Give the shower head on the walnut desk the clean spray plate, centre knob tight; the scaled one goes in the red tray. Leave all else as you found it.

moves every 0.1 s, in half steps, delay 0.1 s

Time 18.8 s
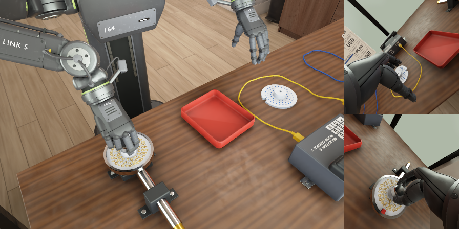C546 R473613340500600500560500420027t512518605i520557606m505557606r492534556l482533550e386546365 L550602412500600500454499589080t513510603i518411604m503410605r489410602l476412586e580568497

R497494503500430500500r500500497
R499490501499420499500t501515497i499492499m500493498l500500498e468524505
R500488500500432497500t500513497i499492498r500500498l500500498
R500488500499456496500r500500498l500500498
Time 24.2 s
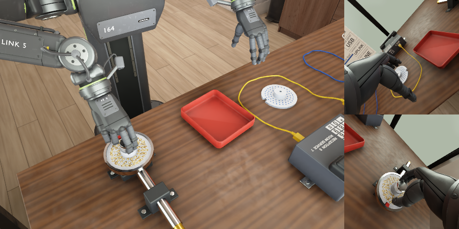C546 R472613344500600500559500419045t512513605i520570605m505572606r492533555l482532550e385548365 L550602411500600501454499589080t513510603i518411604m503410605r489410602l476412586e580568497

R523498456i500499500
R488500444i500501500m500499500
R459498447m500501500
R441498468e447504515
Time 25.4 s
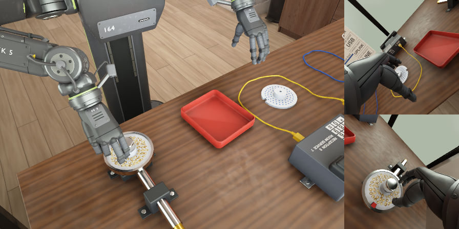C546 R468613337500600500560500420041t512513605i520566605m505567606r492533555l482532550e380549366 L550602412500600500454499589080t513510603i518411604m503410605r489410602l476412586e580568497

R536500532500496500500
R536500532500498500500t500505500i500495500m500494500
R523500519500502500500t500504500i500495500m500494500
Rt500504500i500495500m500494500
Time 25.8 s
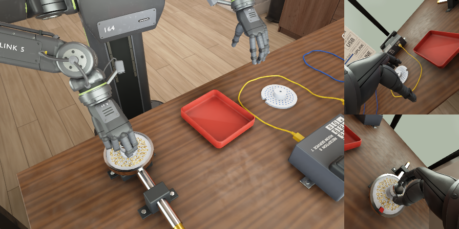C546 R472613340500600500561500420031t513517605i520561605m505561606r492533555l482532550e384549365 L550602412500600500454499589080t513510603i518411604m503410605r489410602l476412586e580568497

R500498503t500505500i500495500m500494500
Rt500499500i500494500m500499500
R499498501500494500500t500504499i499498499m500497498
R499498501500470500500t501510497i499496498m500494497r500501498l500501499
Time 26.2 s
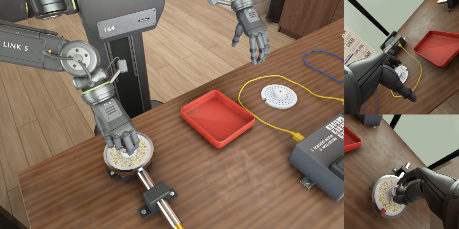C546 R473613341500600500560500420027t512518605i520557606m505558606r492533555l482532550e386548364 L550602412500600500454499589080t513510603i518411604m503410605r489410602l476412586e580568497

R497498503500440500500t502515496i499495498m500493497r500500497l501500498e475502509
R497492503500422500500t501514497i499494499l501500498
R499488501500422497500m499493498r500500498l501500498
R500488500500444497500t500514497i499492498m499491497r500500498l501500498
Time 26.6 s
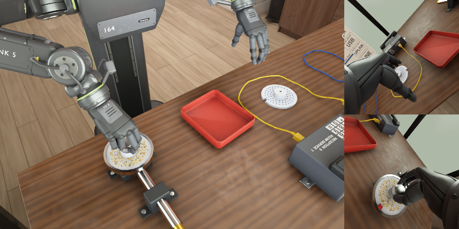C546 R473613341499600500581501442024t514521604i520558605m506557605r492534553l483533548e383549365 L550602412500600500454499589080t513510603i518411604m503410605r489410602l476412586e580568497

Rr500500498l500500498
R500490500499488499500t499514496m500492497r500500498l500500498
Rr500500498l500500498
hold
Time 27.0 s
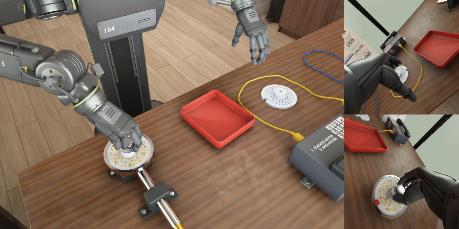C546 R473613341500600500591500458024t514520605i520557605m505556605r492534550l482533545e381550366 L550602412500600500454499589080t513510603i518411604m503410605r489410602l476412586e580568497

Rt498515496r500501498l500501498
Rt499508498i500497499m500497499r500500499l500500499
Rt500501500i500501500m499500500r500500501l500500501
Rt500499500m500501500
Rt500499500i500501500m500502500
Rt500499500i500502500m500502500
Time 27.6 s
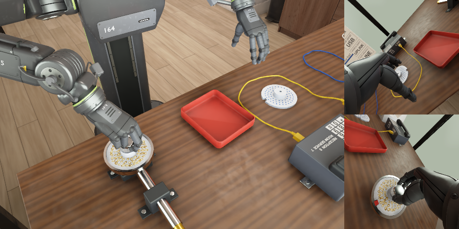C546 R473612340500600500591500458028t514518605i520558605m504558606r492534550l482533545e380550366 L550602412500600500454500589080t513510603i518411604m503410605r489410602l476412586e580568497

Rt500498500i500503500m500503500
Rt499493500i500508500m500508500r500500502l500500501
Rt499494500
Rt499497500m501505500l500500501
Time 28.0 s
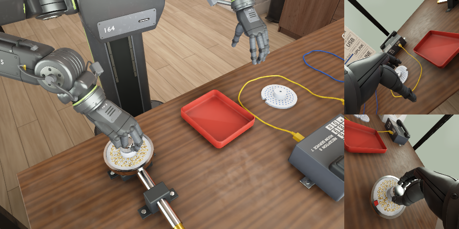C546 R473612340500600500591500458034t514515605i520562605m504562606r492534550l482533545e381550366 L550602412500600500454499589080t513510603i518411604m503410605r489410602l476412586e580568497

Rr500500502l500500501
Rl500500501
Rl500500501
Rr499500502l500500501
Rr499500502l500500503
R497500503500510500500l501499502
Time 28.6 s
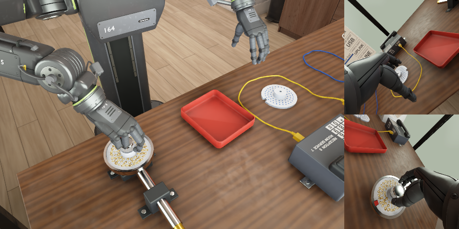C546 R473612341500600500591500458042t513512605i520567605m505567606r492534554l482533548e381550366 L550602412500600500454499589080t513510603i518411604m503410605r489410602l476412586e580568497

R497502503500528500500l500500501
R499502501500544500500l500500501
R499502501500554500500
R499504501500558500500e523488494
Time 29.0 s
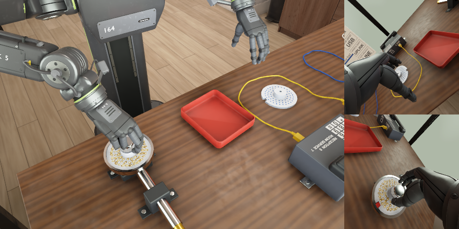C546 R473612341500600500583500445042t513512605i520567605m505567606r491534555l482533550e381549366 L550602412500600500454499589080t513510603i518411604m503410605r489410602l476412586e580568497

R499504501500558500500
R499502501499550499500
hold
hold
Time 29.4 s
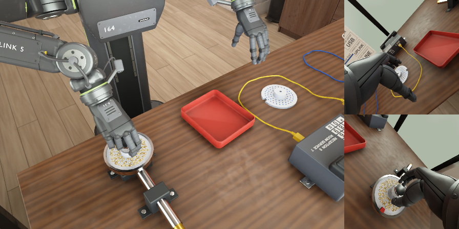C546 R473613341500600500563500422042t513512605i520567605m505567606r491534555l482533550e385548365 L550602412500600500454499589080t513510603i518411604m503410605r489410602l476412586e580568497

hold
hold
hold
R479500485
R463500475
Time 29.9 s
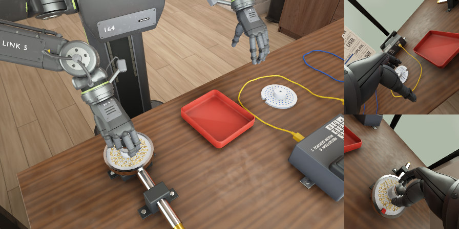C546 R473613341500600500560500420042t513512605i520567605m505567606r491534555l482533550e385548364 L550602412500600500454499589080t513510603i518411604m503410605r489410602l476412586e580568497

R460500495
R475498526
R508498549e513490498
R536498552
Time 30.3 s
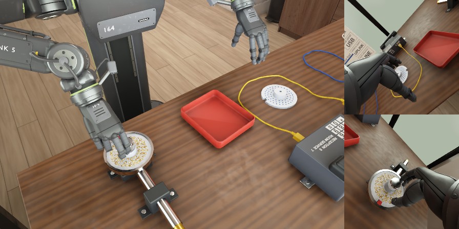C546 R468613341501600500560499420043t513512605i520568605m505567606r491534555l482533550e380549366 L550602412500600500454499589080t513510603i518411604m503410605r489410602l476412586e580568497

R557500536501500501500i500496500
R563500516i500492499m500498499
R546498484i500496500m501494499
R525498457i500499500
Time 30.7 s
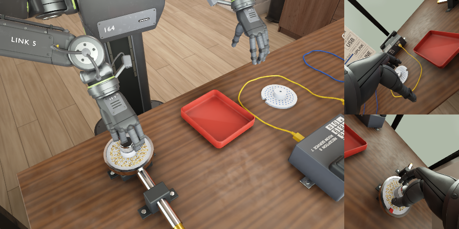C546 R476613345500600500560500420042t513512605i520566605m505568605r491534555l482533550e388547364 L550602412500600500454499589080t513510603i518411604m503410605r489410602l476412586e580568497

R491500444m500499500
R462500447i500501500e468506508
R441498468
R435498490t493505499
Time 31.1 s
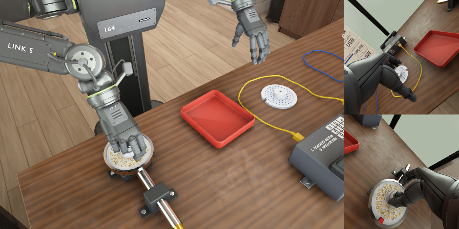C546 R475613337500600501560501420048t519505605i520566605m505566605r491534555l482533550e389548363 L551602412500600500454500589080t513510603i518411604m503410605r489410602l476412586e580568497

R449498521t492509499
R472500546t497503499
R507498559t500501500
R536498557t501499500
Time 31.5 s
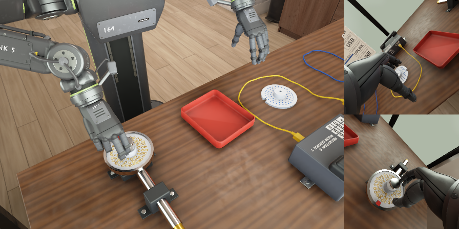C546 R468613340500600500559500420041t511513604i520568605m505566605r491534555l482533550e381549366 L550602412500600500454499589080t513510603i518411604m503410605r489410602l476412586e580568497

R557500539i501496500e563484483
R563500516i501491500e569484483
R546498484
R525498457i500499500
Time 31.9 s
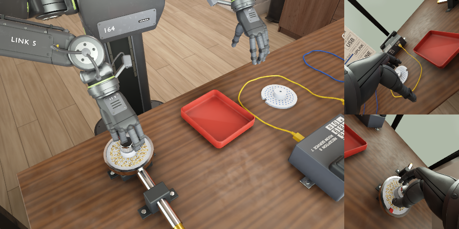C546 R476613345500600500559500420042t512512604i520566605m505568605r491534555l482533550e388547364 L550602412500600500454500589080t513510603i518411604m503410605r489410602l476412586e580568497

R491498444i500501500
R461500446
R441498468
R435500487t494506500
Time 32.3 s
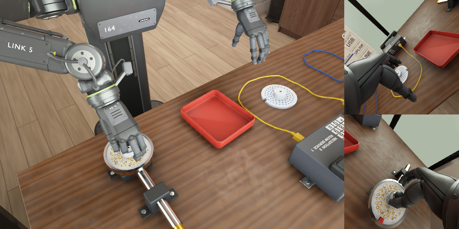C546 R475613337500600501560501420048t518505604i520566605m505566605r491534555l482533550e389547363 L551602412500600500454500589080t513510603i518411604m503410605r489410602l476412586e580568497

R450500499t494509500
Rt499503500
hold
Rt501499500
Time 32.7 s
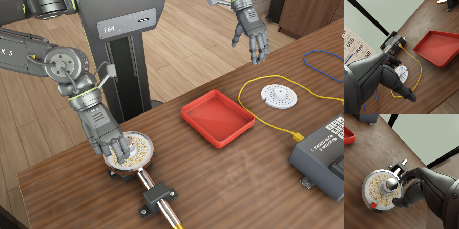C546 R467613337500600500560500420041t512513604i520566605m505566605r491534555l482533550e381549366 L550602412500600500454499589080t513510603i518411604m503410605r489410602l476412586e580568497

hold
hold
R519500518500498500500t500505500i500495500m500495500e523490494
R536500532500496500500e538486489
R537500530500498500500i500495500m500495500
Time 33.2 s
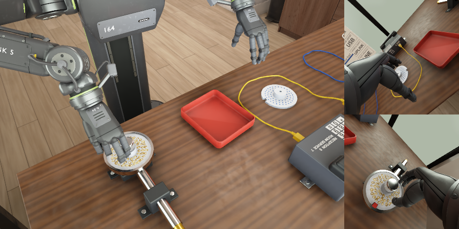C546 R469613338500600500560500420037t513514604i520564605m505564605r491534555l482533550e381549366 L550602412500600500454500589080t513510603i518411604m503410605r489410602l476412586e580568497

R523500519500502500500t500504500i500495500m500495500
Rt500504500i500495500m500495500
Rt500504500i500495500m500495500
Rt500499500i500495500m500497500
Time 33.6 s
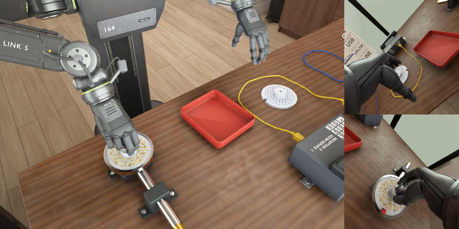C546 R473613341500600500560500420027t512518605i520558605m505558606r491534555l482533550e386547364 L550602412500600500454499589080t513510603i518411604m503410605r489410602l476412586e580568497

R499498501500494500500t500503499i499498499m500498499
R499498501500470500500t501510498i499496499m500495498r500500498l501500498
R497496503500440500500t502516496i499494498m500493497
R497492503499422499500r500500497
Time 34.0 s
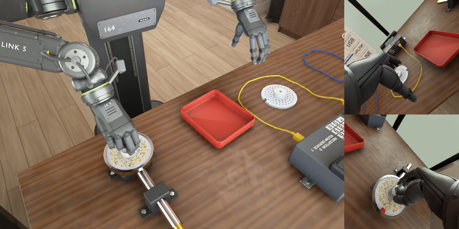C546 R473613341499600501566501425025t513519604i520557605m505557605r491534554l482533549e385548364 L550602412500600500454499589080t513510603i518411604m503410605r489410602l476412586e580568497

R499488501499422499500t500514496i499492498m500492497l501500498
R500488500500444497500t499513497r500500498e487502504
R500488500500468497500r500500498l500500498
Rr500500498l500500498
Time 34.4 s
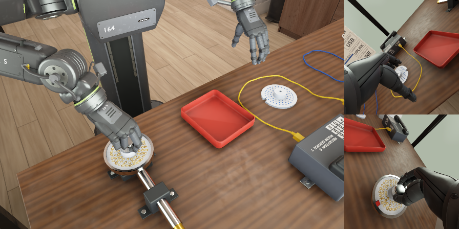C546 R473613341499600501590501455024t514520604i520557605m505557605r492533552l483533547e381549366 L550602411500600500454499589080t513510603i518411604m503410605r489410602l476412586e580568497

R499490501499496499500
Rt499515496i499493498r500501498l500501498
hold
hold
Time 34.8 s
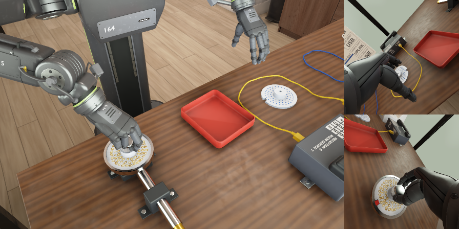C546 R473612341500600500591500458024t514520604i520556605m505556605r492534549l482534544e381549366 L550602412500600500454499589080t513510603i518411604m503410605r489410602l476412586e580568497

Rt499508498i500497499m500496499
Rt500499500i499500500m500499500r500499501l500499501
Ri500501500m500501500
Rt500499500i500501500m500502500
Rt500499500i500502500
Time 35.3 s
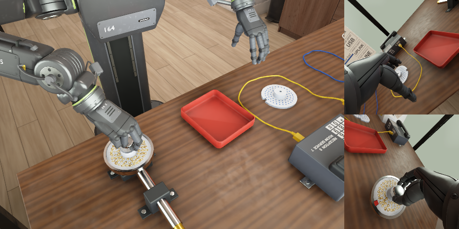C546 R473611341500600500591500458028t514517605i520558605m505558606r492533550l482533545e380549366 L550602412500600500454500589080t513510603i518411604m503410605r489410602l476412586e580568497

Rt500498500i500502500m500503500
Rt500493500i500508500m500508500r500500501l501500501
Rt499495500i500507500r500500502
Rr500501504l500500501
Rl500500503
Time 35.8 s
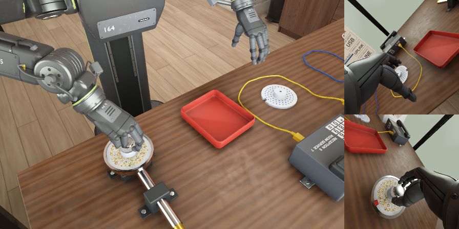C546 R473611341500600500591500458040t514512605i520565606m505565606r492533551l482533546e381549366 L550602412500600500454499589080t513510603i518411604m503410605r489410602l476412586e580568497

Rr500501503l500500503
Rr500500502
hold
Rl500500501
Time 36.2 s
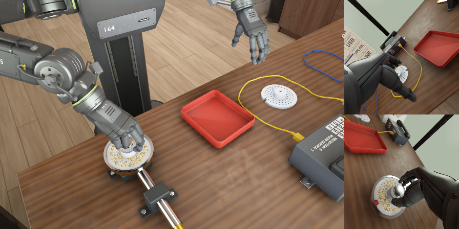C546 R473612341500600500591500458042t513512605i520567606m505567606r492534555l482533549e381549366 L550602412500600500454499589080t513510603i518411604m503410605r489410602l476412586e580568497

R499500501500510500500
R499502501500528500500
R499504501500544500500
R499504501500554500500
R499502501500558500500
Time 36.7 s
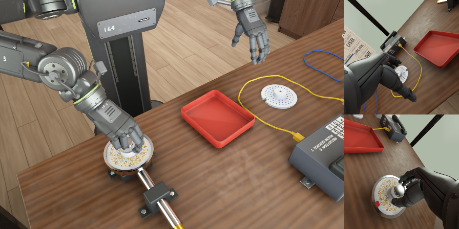C546 R473612341500600500585500448042t513512605i520567606m505567606r492534555l482533550e381548366 L550602412500600500454499589080t513510603i518411604m503410605r489410602l476412586e580568497

R499502501500560500500e531486494
R500502503499550499500
R500500500497532500500
hold
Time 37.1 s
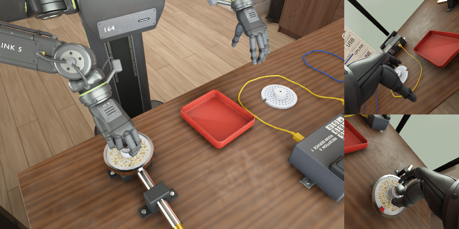C546 R473613341500600501565500424042t513512605i520567606m505567606r492534555l482533550e385547365 L550602412500600500454499589080t513510603i518411604m503410605r489410602l476412586e580568497

hold
R499500501
hold
hold
hold
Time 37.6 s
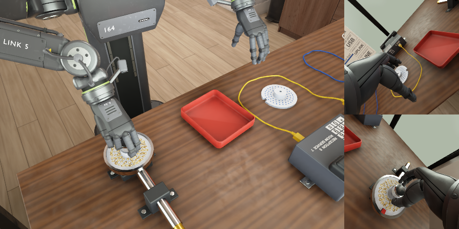C546 R473613341500600500560500420042t513512605i520567606m505567606r492534555l482533550e386546365 L550602412500600500454500589080t513510603i518411604m503410605r489410602l476412586e580568497

hold
R479498485
R460498475
R459498494
R475498526
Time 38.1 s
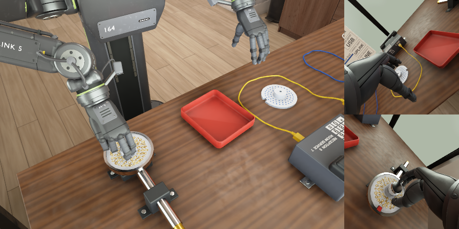C546 R470613338500600500560500420042t513512605i520567606m505567606r492534555l482533550e384547365 L551602412500600500454499589080t513510603i518411604m503410605r489410602l476412586e580568497

R508500549
R535498553
R557500536
R564498514i501492500e569486483
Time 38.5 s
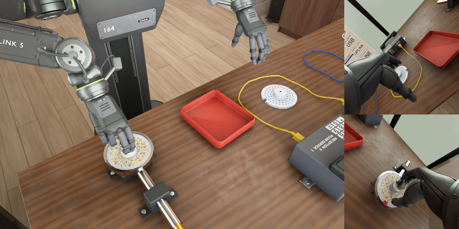C546 R471613344500600499559500419047t513512605i520572606m504571606r492534555l482533550e383547366 L550602411500600501454499589080t513510603i518411604m503410605r489410602l476412586e580568497

R549498484m501494499e554490488
R525498457i500499500e528496494
R489500445501500499500
R459500447
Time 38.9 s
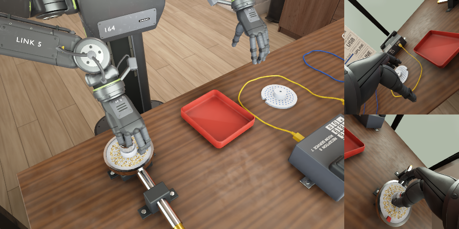C546 R478613341499600500560500420042t513512605i520566605m505566605r492534555l482533550e391546363 L551602412500600500454500589080t513510603i518411604m503410605r489410602l476412586e580568497

R441498468t499501500
R435498490t493505500
R449500521t493508500
R474500547t498503500
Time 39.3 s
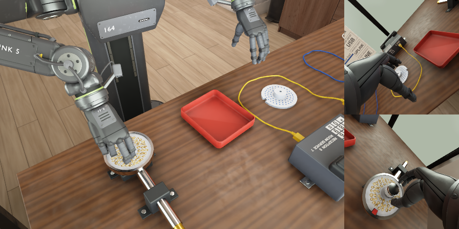C546 R469613337500600500559500420043t513511605i520566605m505566605r492534555l482533550e384548365 L550602412500600500454500589080t513510603i518411604m503410605r489410602l476412586e580568497

R507498559t500501500e508490500
R536498557t501500500e541484489
R556498537e563484483
R563500516i501491500e569486483
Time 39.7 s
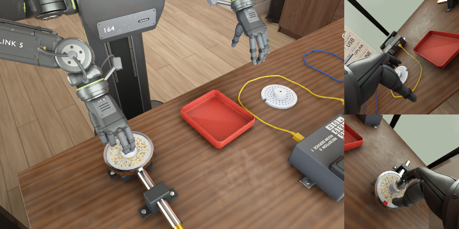C546 R471613344500600500559500419046t512513605i520572606m504571606r492534555l482533550e383547366 L550602411500600501454499589080t513510603i518411604m503410605r489410602l476412586e580568497

R548500482
R525498457i500499500
R491498444i500501500
R462498447
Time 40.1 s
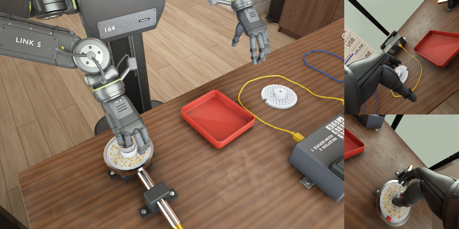C546 R478613341499600500560501420040t512513605i520565606m505566605r492534555l482533550e391546363 L551602412500600500454500589080t513510603i518411604m503410605r489410602l476412586e580568497

R441498468
R435498487t493505499
R449500498t493508499
Rt498503500
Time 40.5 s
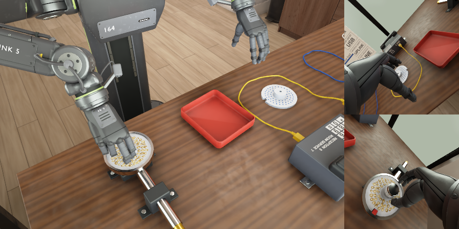C546 R470613336500600500559500420042t513511604i520566606m505566605r492534555l482533550e384548365 L550602412500600500454500589080t513510603i518411604m503410605r489410602l476412586e580568497

Rt501500500
hold
hold
hold
R519500518500498500500t500505500i500495500m500495500
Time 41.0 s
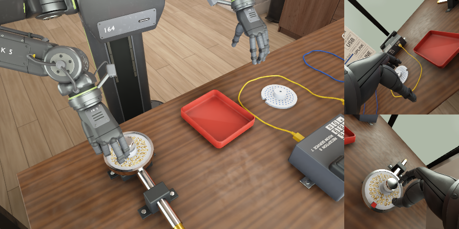C546 R467613337500600500560500420041t513512604i520566606m505566605r492534555l482533550e381549366 L550602412500600500454499589080t513510603i518411604m503410605r489410602l476412586e580568497

R536500532500496500500e538486489
R536500532500498500500t500505500i500494500m500495500
R523500519500502500500t500504500i500494500m500495500
Rt500504500i500494500m500495500
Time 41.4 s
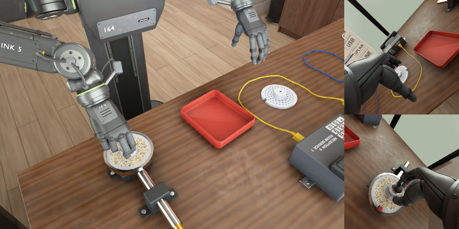C546 R472613340500600500561500421032t513517604i520561606m505561605r492534555l482533550e385547365 L550602412500600500454499589080t513510603i518411604m503410605r489410602l476412586e580568497

Rt500504500i500494500m500495500
Rt500499500i499498500m500499500
R499498501500494500500t500505499i499496499m500497499
R499498501500470500500t501511498i499494498m500495498r500500498l501501498
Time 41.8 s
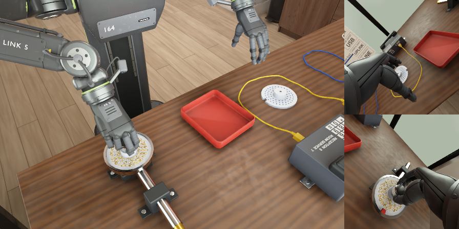C546 R473613341500600500560500420026t513518605i521557606m505558606r492534555l482533550e386547364 L550602412500600500454499589080t513510603i518411604m503410605r489410602l476412586e580568497

R497496503500440500500t501516496i499492497m500493497
R497492503500422500500r500500497
R499490501499422499500i499491498m500492497l500500498
R500488500499444496500r500500498e486502506
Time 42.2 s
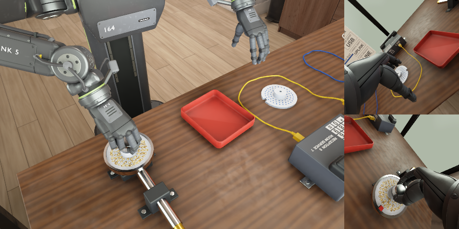C546 R473613341499600501578501437024t513521604i520557605m505557605r492534553l483534548e383548365 L550602412500600500454499589080t513510603i518411604m503410605r489410602l476412586e580568497

R500488500499468496500r500500498l500500498
Rr500500498l500500498
hold
Rt499515496r500500498l500501498
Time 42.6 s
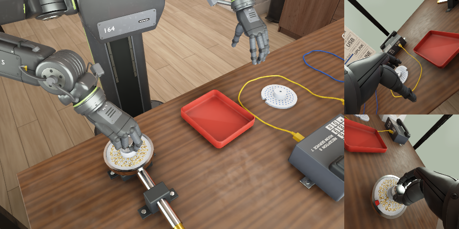C546 R473613341500600500591500458023t514520604i521556606m505557605r492534551l482534545e381548366 L550602412500600500454499589080t513510603i518411604m503410605r489410602l476412586e580568497

R499492501
Rt499508498i499496499m500496499
Rt500501500i500501500m500501500r500500501l500499501
Rt500499500
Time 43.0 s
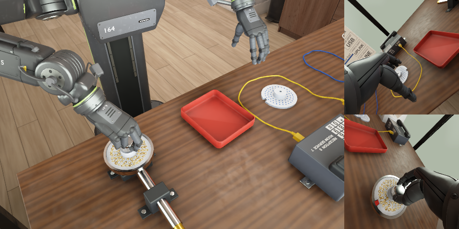C546 R473612341500600500591500458024t514519604i521556606m505557605r492534549l482534544e381548366 L550602412500600500454499589080t513510603i518411604m503410605r489410602l476412586e580568497

Rt500499500i500502500m500502500
Rt500499500i500502500m500502500
Rt500498500i500502500m500502500
Rt500492500i500509500m500507500r500500502l500500501
Rt499494500i499508500l501499502
